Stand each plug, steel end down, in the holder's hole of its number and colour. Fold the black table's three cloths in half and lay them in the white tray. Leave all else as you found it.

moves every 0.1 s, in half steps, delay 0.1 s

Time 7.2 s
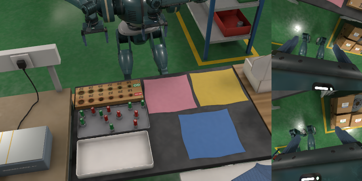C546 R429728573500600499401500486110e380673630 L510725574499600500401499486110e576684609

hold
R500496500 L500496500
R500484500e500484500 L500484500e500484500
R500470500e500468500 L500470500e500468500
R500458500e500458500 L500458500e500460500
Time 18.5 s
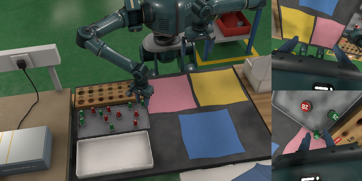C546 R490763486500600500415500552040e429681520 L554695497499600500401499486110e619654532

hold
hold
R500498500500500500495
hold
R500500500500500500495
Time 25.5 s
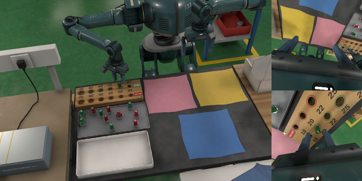C546 R460752518500600500415500552040e402693567 L554695497499600500401499486110e619654532

R529488428
R534498414
R535502412
R534504414
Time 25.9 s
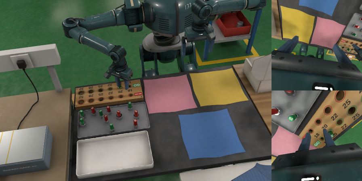C546 R466750502500600501415500552040e407686551 L554695497499600500401499486110e619654532

R534504417
R529510431
R518520451
R509528473
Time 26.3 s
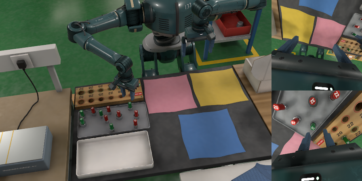C546 R473752485500600501415500552040e416682534 L554695497499600500401499486110e619654532

R504534490
R501536499
R500536500
R499532501
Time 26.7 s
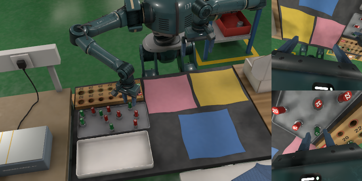C546 R474759483500600500415500552040e419684530 L554695497499600500401499486110e619654532

R499522501
R500512500
hold
R500500500
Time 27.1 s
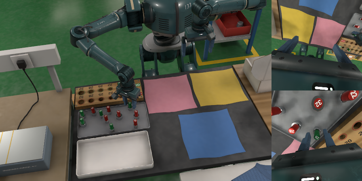C546 R473763483500600500415500553040e419686530 L554695497499600500401499486110e619654532

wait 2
R500500500500500500495
hold
R500500500500500500495
hold
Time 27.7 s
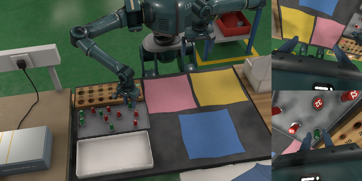C546 R473763483500600500415500552035e419686530 L554695497499600500401499486110e619654532

R500500500500500500495
hold
R500500500500500500495
hold
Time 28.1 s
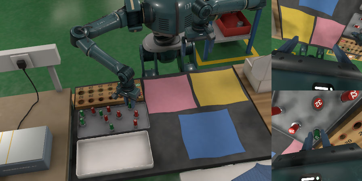C546 R473763483500600500415500552026e419686530 L554695497499600500401499486110e619654532

R500500500500500500495
hold
R500500500500500500495
hold
R500500500500500500495
R500500500500500500504
R500494500
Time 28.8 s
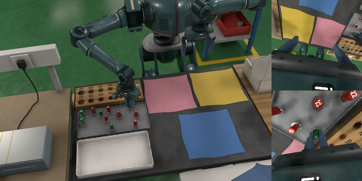C546 R473763483500600500415500552016e419686530 L554695497499600500401499486110e619654532

R500486500
R500470500
R500452500
R497442500
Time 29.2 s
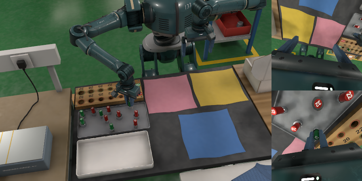C546 R473759483500600500415500553016e419685530 L554695497499600500401499486110e619654532

R493440504e492478514
R478452518
R460468534
R442484547
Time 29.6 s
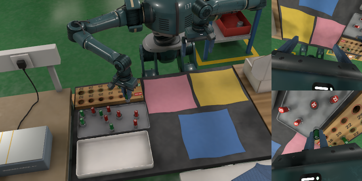C546 R470747486500600500415500552016e416681535 L554696497499600500401499486110e619654532

R430494555
R427500561
R426500562
R424498561
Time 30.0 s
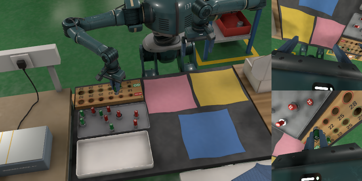C546 R455746499501600500415501552016e406687552 L554695497499600500401499486110e619654532

R424498561
R429502559
R434506553
R449514540e502530565
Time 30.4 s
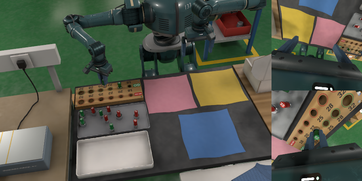C546 R439746512501600500415501552016e402696575 L554695497499600500401499486110e619654532

R470526524e503522541
R488534510
R496538504
R499534501
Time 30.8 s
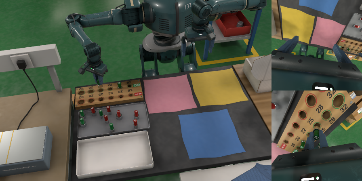C546 R433752517500600500415500552016e402700585 L554695497499600500401499486110e619654532

R500524500
R501512499
hold
hold
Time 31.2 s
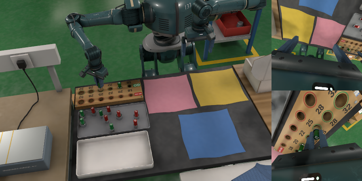C546 R433757517500600500415500552016e402699585 L554695497499600500401499486110e619654532

hold
R500500500
R500502500
R499504501
R497506500
R497508500
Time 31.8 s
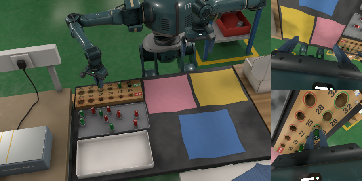C546 R433758517500600500415500552016e402699585 L554695497499600500401499486110e619654532

R499510501
R500510500
R500512500
R500512500
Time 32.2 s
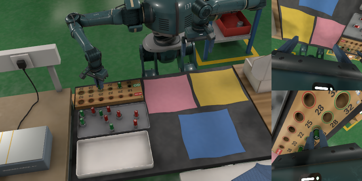C546 R433760517500600500415500552016e402699585 L554695497499600500401499486110e619654532

R500510500
R500508500
hold
R500502500
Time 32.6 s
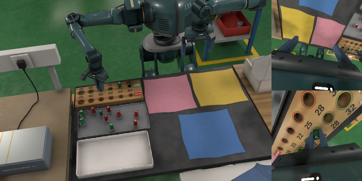C546 R433762517500600500415500552016e402699585 L554695497499600500401499486110e619654532

hold
hold
R500500500500500500524
hold
hold
